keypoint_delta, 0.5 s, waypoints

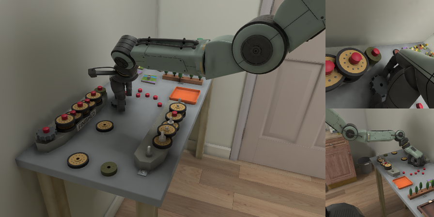R -135 461 800, 0 100 1, -25 -1 97, 26, tips 22 24 129, 22 87 130, 8 53 90, -13 48 80. Base. Camera 1198, 2 51 86, 100 -3 0

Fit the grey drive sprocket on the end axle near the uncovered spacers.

R501491496497500515505501484t501505498i501494499m500499492r500500494 B500500500
